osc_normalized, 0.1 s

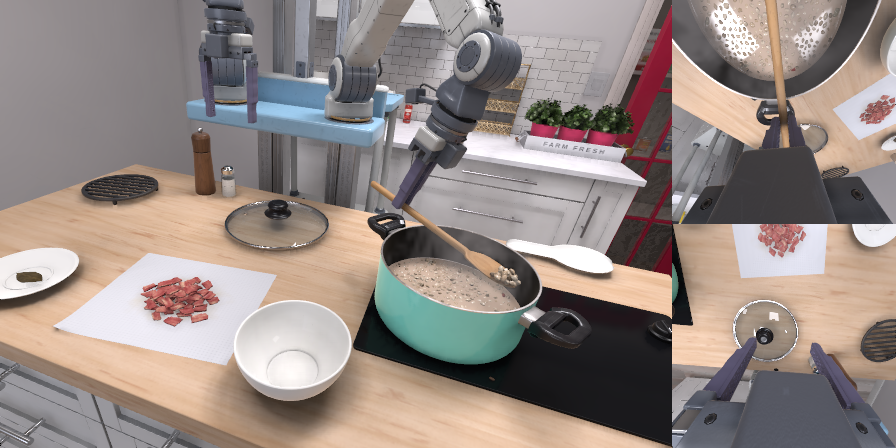R 608 38 1179, 0 0 -100, 0 -100 0, 80. L 637 393 1082, -13 -32 -94, 87 -50 5, 11. Camera 1221 440 1321, -85 -24 -46, -31 95 8

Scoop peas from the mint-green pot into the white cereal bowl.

[0.000, 0.000, 0.000, 0.000, 0.000, 0.000, -1.00, 0.000, 0.000, 0.000, 0.000, 0.000, 0.000, 1.00]
